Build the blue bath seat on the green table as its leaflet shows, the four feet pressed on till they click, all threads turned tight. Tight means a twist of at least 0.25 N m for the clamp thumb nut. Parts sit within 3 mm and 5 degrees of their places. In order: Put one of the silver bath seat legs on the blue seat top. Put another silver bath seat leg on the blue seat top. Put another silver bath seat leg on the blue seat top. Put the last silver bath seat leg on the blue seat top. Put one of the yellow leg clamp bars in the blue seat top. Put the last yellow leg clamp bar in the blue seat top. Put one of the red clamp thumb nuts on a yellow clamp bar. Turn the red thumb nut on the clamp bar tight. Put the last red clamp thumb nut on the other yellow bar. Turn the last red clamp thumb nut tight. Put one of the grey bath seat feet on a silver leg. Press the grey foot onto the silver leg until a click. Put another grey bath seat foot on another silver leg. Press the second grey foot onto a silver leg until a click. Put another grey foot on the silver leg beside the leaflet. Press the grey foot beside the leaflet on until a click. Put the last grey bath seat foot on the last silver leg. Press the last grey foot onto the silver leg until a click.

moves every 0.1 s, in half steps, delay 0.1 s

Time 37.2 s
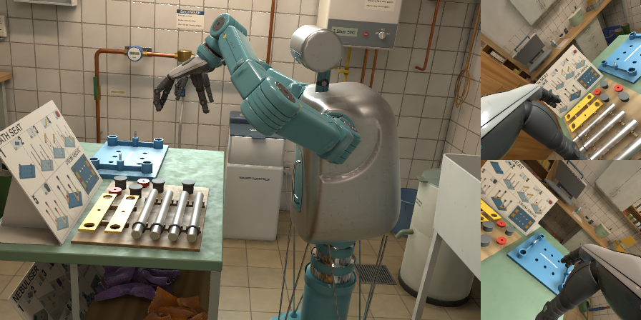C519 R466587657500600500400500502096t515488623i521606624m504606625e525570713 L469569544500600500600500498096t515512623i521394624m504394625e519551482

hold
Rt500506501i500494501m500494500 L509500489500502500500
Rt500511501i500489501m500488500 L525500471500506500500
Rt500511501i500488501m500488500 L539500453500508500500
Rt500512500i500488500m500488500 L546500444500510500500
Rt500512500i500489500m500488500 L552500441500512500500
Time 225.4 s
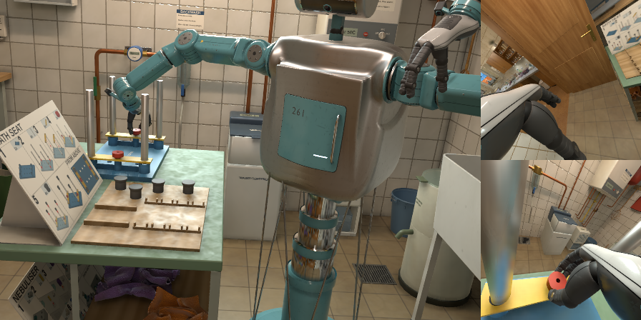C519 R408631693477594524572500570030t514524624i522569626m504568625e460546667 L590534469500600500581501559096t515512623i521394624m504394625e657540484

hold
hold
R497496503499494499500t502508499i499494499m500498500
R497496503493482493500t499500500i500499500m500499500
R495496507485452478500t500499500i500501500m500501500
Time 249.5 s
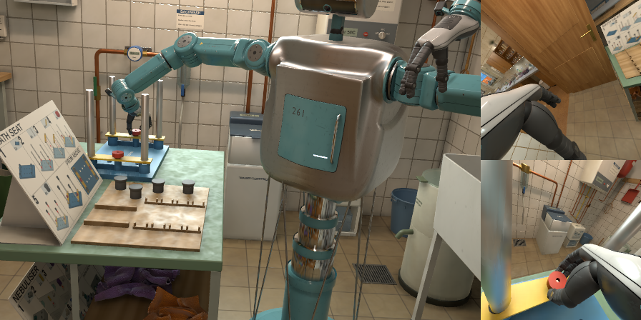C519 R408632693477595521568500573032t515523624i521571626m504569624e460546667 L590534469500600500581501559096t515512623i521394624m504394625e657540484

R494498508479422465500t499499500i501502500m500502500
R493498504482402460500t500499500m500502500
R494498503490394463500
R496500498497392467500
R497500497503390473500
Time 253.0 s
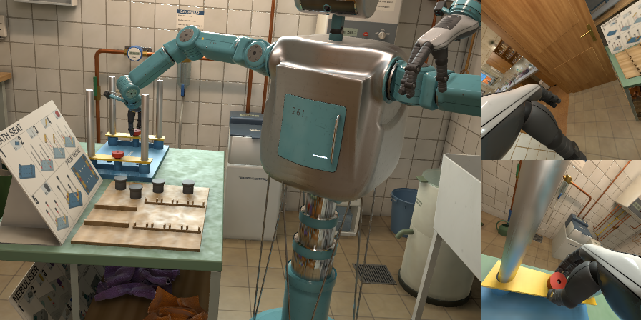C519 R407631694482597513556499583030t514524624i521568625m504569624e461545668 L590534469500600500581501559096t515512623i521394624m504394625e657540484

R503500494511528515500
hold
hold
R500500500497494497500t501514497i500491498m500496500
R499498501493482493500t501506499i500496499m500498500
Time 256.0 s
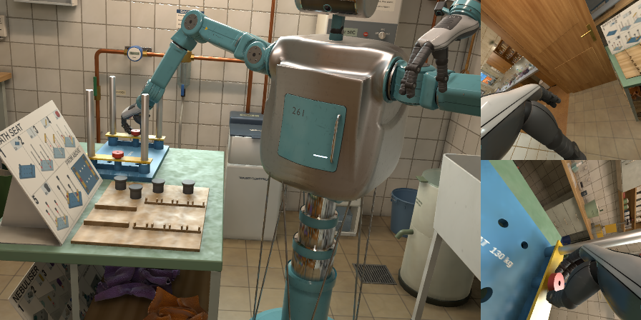C519 R407632693515593533410499543032t514522624i521568626m504569625e465528671 L590534469500600500581501559096t515512623i521394624m504394625e658540484

R501498510468604530500t503517496i499489497m500496499
R501498507481608526500t502515497i500490497m500497499
R501498504489608524500t502516497i500489497m500496499
R503498503495608524500t503516496
R506500500500608530500
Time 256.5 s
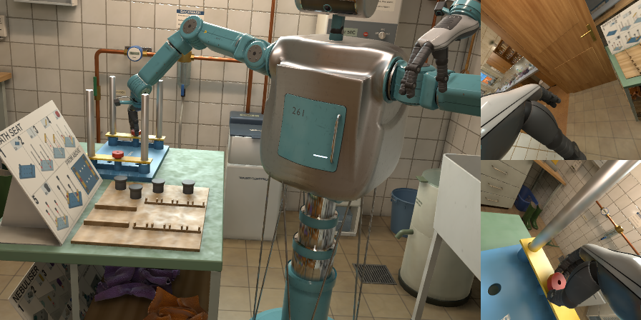C519 R407632694504600500484500599030t513523624i522567626m504568625e463536671 L590534469500600500581501559096t515512623i521394624m504394625e658540484

R506500497507608534500
R506500495518604540500
R505502493525596542500
R503500494521562529500
hold
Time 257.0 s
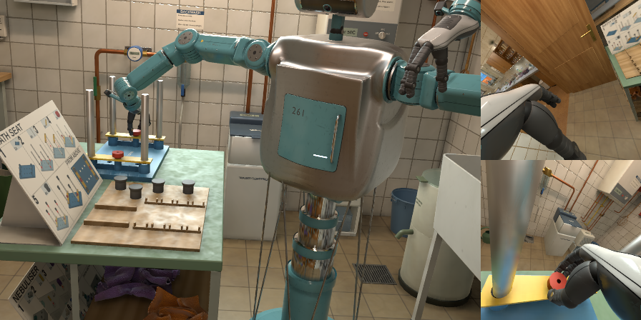C519 R408632694478595521569500573030t514524624i522568626m504569625e460547667 L590534469500600500581501559096t515512623i521394624m504394625e658540484

R499500499503504503500
hold
Rt502512497i499491497m500496499
R500498500499494499500t501505499i499496499m500498499
R499498501495484494500t500499500i500501500m500501500
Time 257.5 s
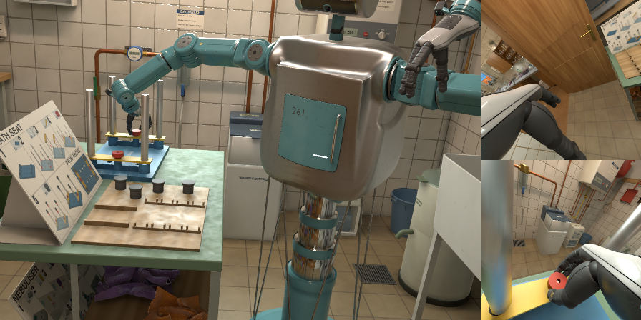C519 R408632694477594524571500570030t515524624i522568626m504570625e460547667 L590534469500600500581501559096t515512623i521394624m504394625e658540484

R497498503485458481500t500499500
R494498505479430468500t500498500i500501500m500502500
R494498505482412462500t499497500i500502500m500502500
R494500503490404466500m500502500
R494500500497400470500i500502500
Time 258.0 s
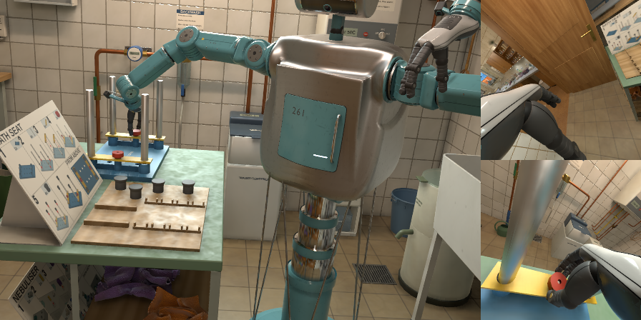C519 R407632694493600503525499597036t515521624i522571626m504572625e462539670 L590534469500600500581501559096t515512623i521394624m504394625e658540484

R496500498501400475500t501500500i500503499
R499500499505400476500t501500500i500502499
R499500496509402478500e514468509
R499500493518406475500i499500500
R498502491527412473500
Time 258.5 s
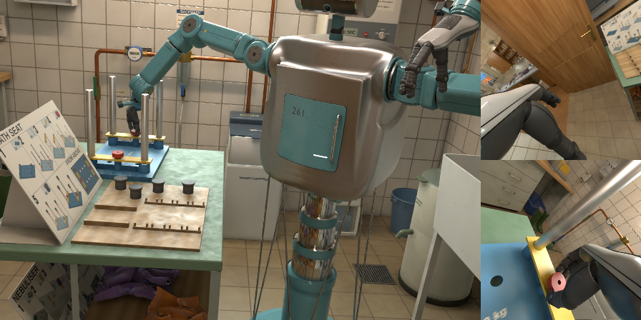C519 R407632693513599510439499579039t515520624i522574625m504573625e465530672 L590534469500600500581501559096t515512623i521394624m504394625e658540484

R499502496521442481500
R500502497509478492500
R500500500
R500500500500500500500
hold
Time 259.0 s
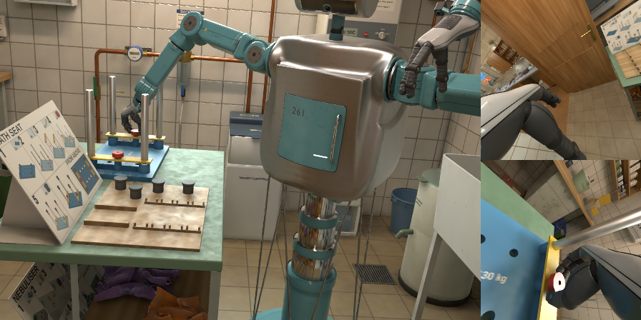C519 R407632693517595527416500554039t515520624i521574625m504573625e465529671 L590534469500600500581501559096t515512623i521394624m504394625e658540484

hold
R501498501
R503498500500502500500
hold
hold
hold
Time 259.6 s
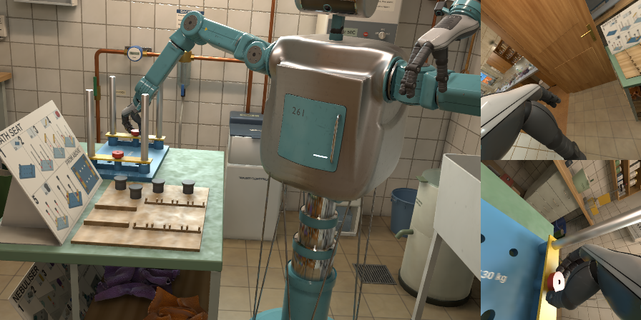C519 R407632693517595527416500554037t515521624i521573625m504572625e465529671 L590534469500600500581501559096t515512623i521394624m504394625e658540484

Rt500504500i500496500m501496500
hold
Rt500504500i500496500m500496500
Rt499500500i500499500m500501500
Rt501510498i500493499m500497499
Rt502521495i500487497m500494498
R500500500t503528491i499482495m500491497
hold
R500502500t501520494i499485496m501492498
R499506501t501518495i500486496m501493498
R500508503493522507500
R501508507478562520500t502521494
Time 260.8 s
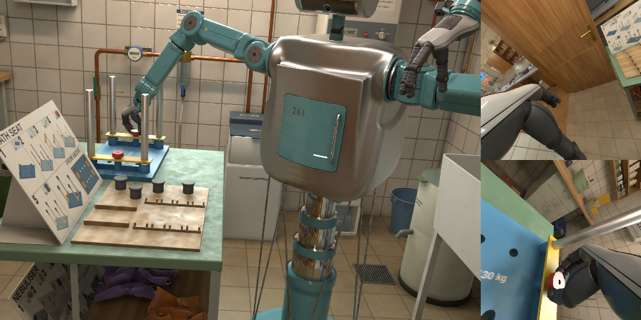C519 R407632693517595527417500555030t515524624i521569625m504569625e465529671 L590534469499600500581501559096t515512623i521394624m504394625e658540484

R501506507474570524500t503524493i499485496m500492498
R501506504485542514500t505527492i499483496
R501506501496514504500t506528491i499482495m500491497
hold
hold
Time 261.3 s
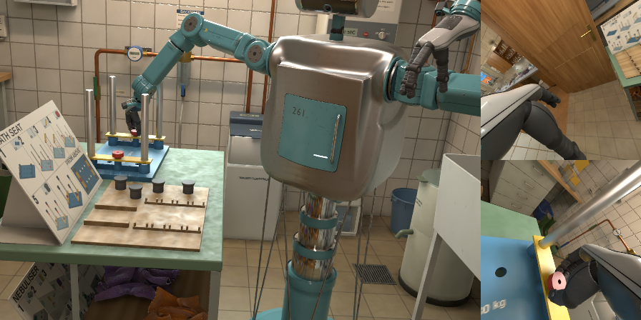C519 R407632693511599509442499582029t513524624i522569625m504568625e465530672 L590534469499600500581501559096t515512623i521394624m504394625e658540484

R501506501494542508500
R503506503492578515500
R501506501494562511500
R500506500497526506500t507528491m501492498
hold
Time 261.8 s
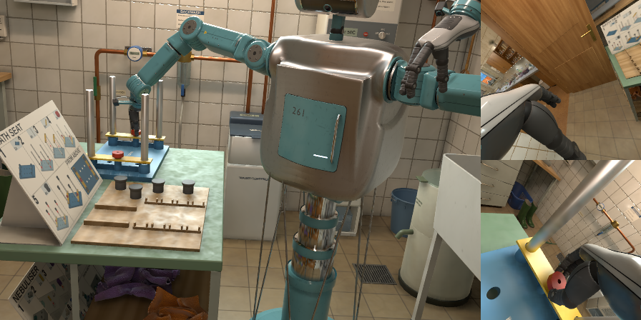C519 R407632693506600502476500597029t513524624i522569625m504568624e464534671 L590534469499600500581501559096t515512623i521394624m504394625e658540484

hold
R500506500500542511500
R503506500499578520500
R503506500498562515500
R500506500500526506500
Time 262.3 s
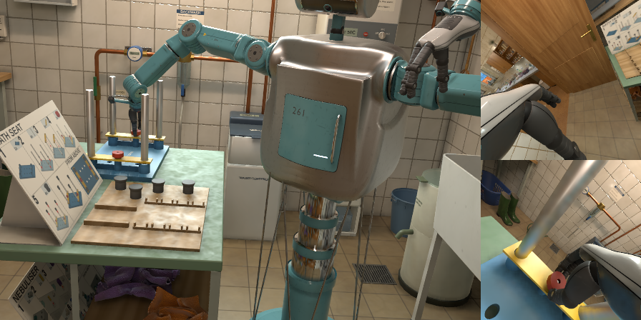C519 R408632694497600501510500600029t514524624i522569625m504568624e463538670 L590534469499600500581501559096t515512623i521394624m504394625e658540484

hold
hold
R501506499505542514500
R503506497509578527500t507528491m500493498
R503506497508562520500
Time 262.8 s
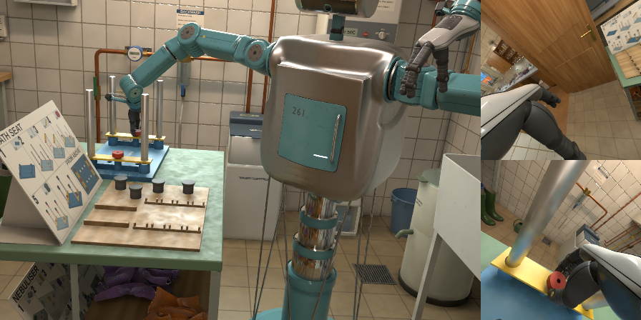C519 R408632693490599504533499594029t514524624i522569625m504568624e462542669 L590534469499600500581501559096t515512623i521394624m504394625e658540484

R500506500502526509500
hold
hold
R500506497514530515500
R503506494523556528500
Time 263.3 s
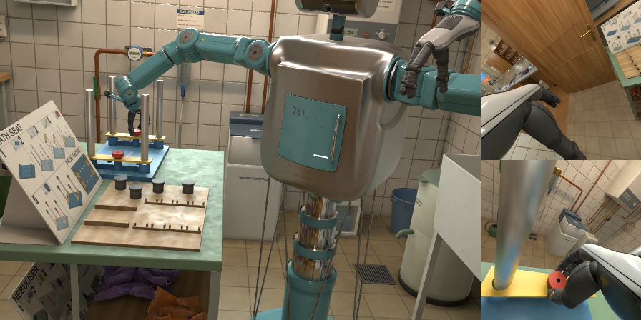C519 R408632693485598509552500585029t515524624i522569625m504567624e461544668 L590534469499600500581501559096t515512623i521394624m504394625e658540484

R502506496519544523500
hold
R500504500503504503500
Rt508528491i498481494
hold
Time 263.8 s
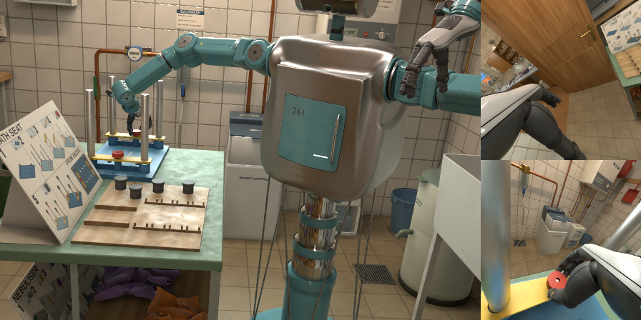C519 R408632693476594524571500570029t515525624i522569625m504568624e460547667 L590534469499600500581501559096t515512623i521394624m504394625e658540484

R499504501t506522494i498486496m500495499
R499500501t502507499i500495499m500498500
R499494501499500499500t500499500i501500500m500501500
R497494503497496497500t500499500i501501500m500501500
R497496503495486494500t500499500i500502500m500502500
R497496506485456481500t500498500i500502500m500502500
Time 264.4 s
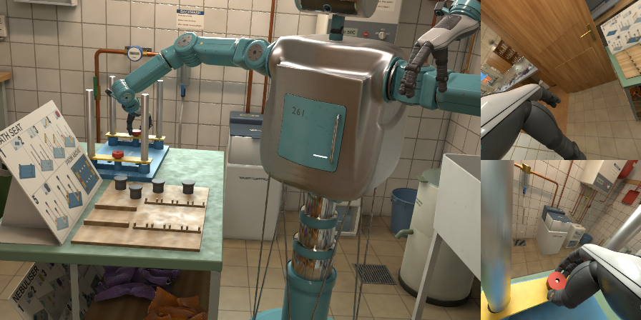C519 R408631693477595522570500572033t514522624i522571626m504570625e460546667 L590534469500600500581501559096t515512623i521394624m504394625e658540484

R495498507479428468500i500502500m500502500
R494498505483410464500i500502500
R493500501490404466500i500501500
R494500500497402470500
R496500498501400475500t501499500
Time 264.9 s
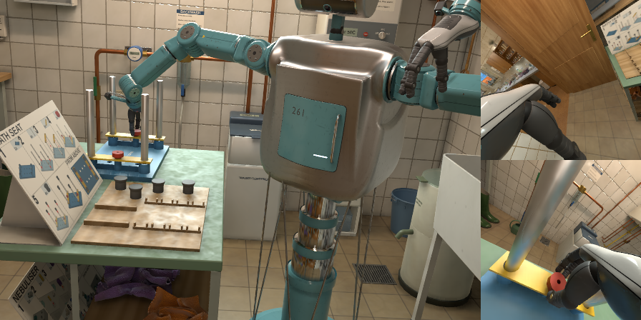C519 R407631693498600501506499600037t514521624i522574626m504572625e463536670 L590534469500600500581501559096t515512623i521394624m504394625e658540484

R497500497505400476500i499500500m500501500
R499500496511402476500t501500500
R499502493519406474500e510480505
R500502492527414473500
R499502493519446482500
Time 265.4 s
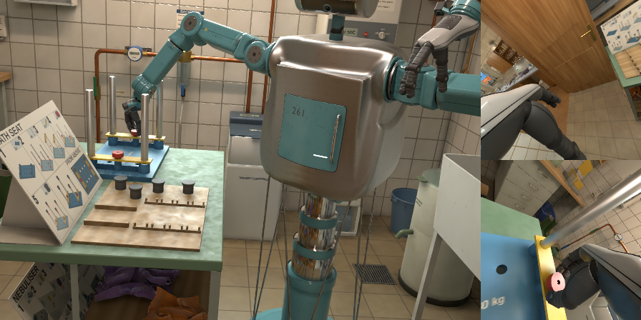C519 R407631693517596522421500561038t515520624i521574626m504573625e465529671 L590534469500600500581501559096t515512623i521394624m504394625e657540484

R499500499507480493500
hold
hold
hold
Rt500504500i500494499m500496500
hold
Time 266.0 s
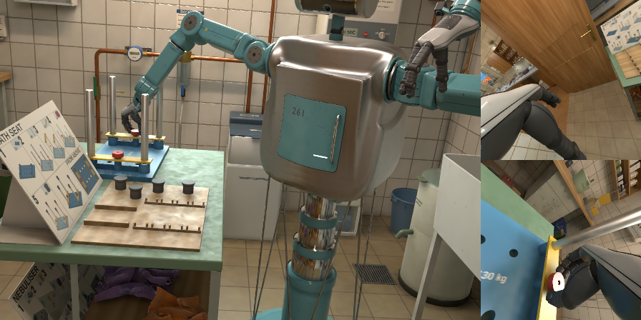C519 R407631693517595527416500554036t515521624i521573626m504572625e465529671 L590534469500600500581501559096t515512623i521394624m504394625e657540484

Rt500500501i500494500m500496501
Rt500499500i500501500m500496500
Rt501510498i500495499m500498499
Rt502522494i499488497m500496498
Rt502526493i499485496m501494498
Rm501493498
R501504501t502525492i499484495m501492497
R501508501i499483495m500491497
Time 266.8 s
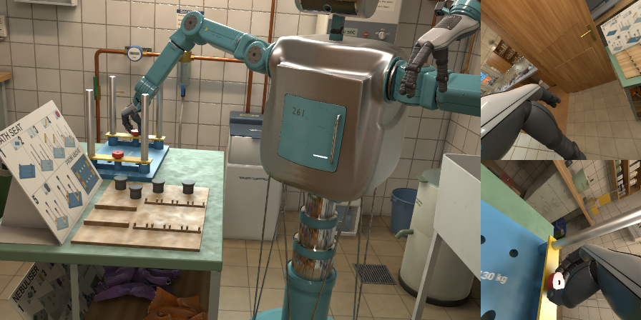C519 R407631693517595527416500554030t515524624i521569625m504569625e465529671 L590534469500600500581501559096t515512623i521394624m504394625e657540484

R501510504493522507500t502527492i499482495
R502508509478562520500t503528491m500491497
R504508510475572523500
R504508507487542512500
R504508504497514503500
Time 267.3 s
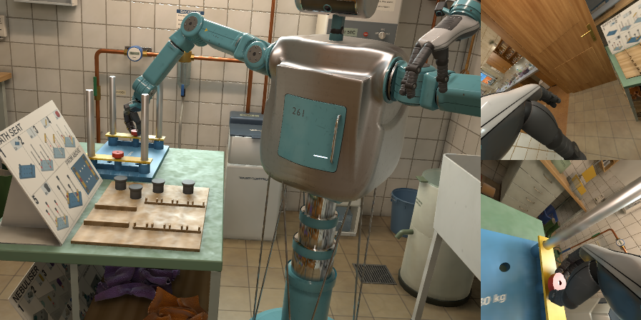C519 R407632693511599509440499580029t511524624i521567625m504569624e465530672 L590534469499600500581501559096t515512623i521394624m504394625e657540484

Rt509529491
hold
R507508505497518503500
R507508505494544508500t510529491
R507508505494550508500
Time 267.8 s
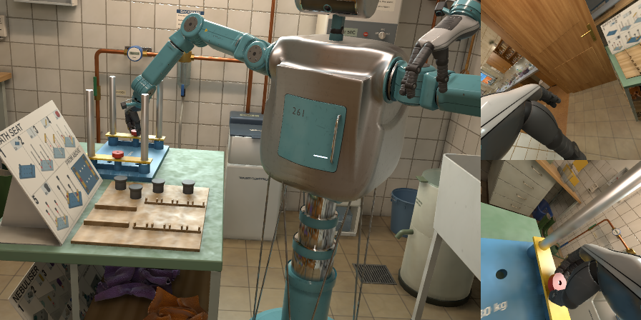C519 R407632693510599507449499586029t511524624i521566625m504569624e465531672 L590534469499600500581501559096t515512623i521394624m504394625e657540484

R506508503497530503500
Rt511529490i499485495
hold
hold
R504508502498532507500
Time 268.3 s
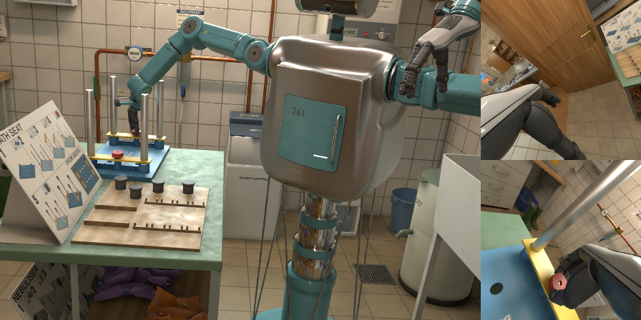C519 R407632693508600504464499593028t512524624i522566625m504569624e464533671 L590534469499600500581501559096t515512623i521394624m504394625e657540484

R504508502497556511500
R504508502497544508500
R506508500497520503500t511528491m500489497
hold
hold
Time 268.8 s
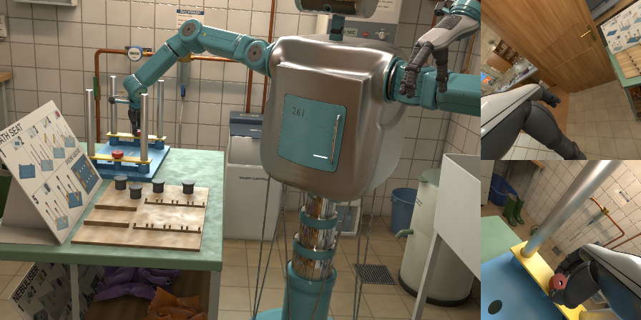C519 R407632694502600501490500599028t512525624i522565625m504570624e464536671 L590534469499600500581501559096t515512623i521394624m504394625e657540484

R504508499500524506500
R506508500500542511500
R504508499500534508500t513528490
hold
hold
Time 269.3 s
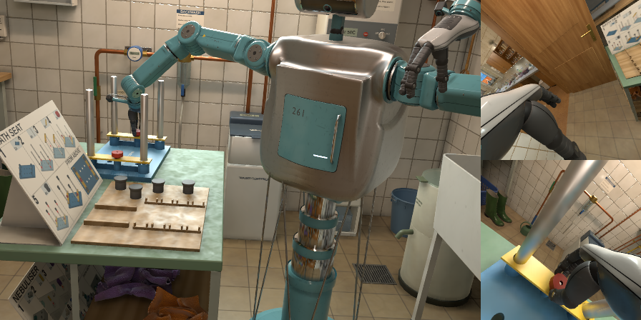C519 R407632694497600501508499600028t513525624i522565625m504570625e463538670 L590534469500600500581501559096t515512623i521394624m504394625e657540484

R504508499498520504500
R506508497500532508500
R506508497500526508500
hold
Rt506524492m500487497
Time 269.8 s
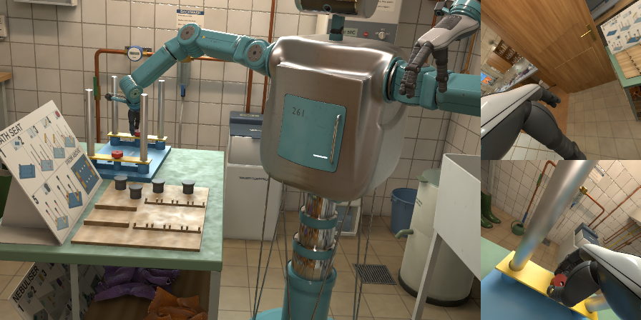C519 R407632694492600503523499597013t526536621i521560623m503568624e462539670 L590534469500600500581501559096t515512623i521394624m504394625e657540484

R502506496t500520494
Rt492513496i500490497m501490498
Ri500492498m501492499
Rt495508497m501493498
Rt494500500i500498499m501498499
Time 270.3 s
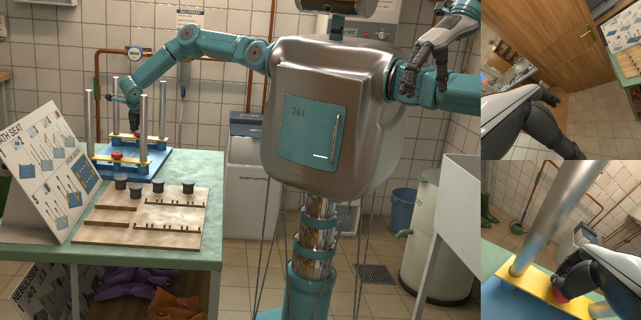C519 R408632694492600502524499597000t524546619i521555623m504562624e462540670 L590534469499600500581501559096t515512623i521394624m504394625e657540484

Rt492483504i500512502m500509500
Rt491469506i500523503m500516501
R502500496t492467505i500522502m500517501
R503484497t493471502
R501460499t498489500
R504442483500496500500t500498500
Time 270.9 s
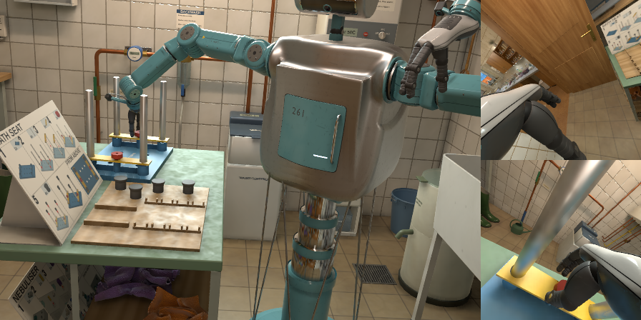C519 R408630694492600502523500597053t515511624i521579625m504579625e463537670 L590534469500600500581501559096t515512623i521394624m504394625e657540484

R507432463499488499500t501503500
R514430438500480497500
R519436417500474497500
R521442405500468497500
R521444402500466497500
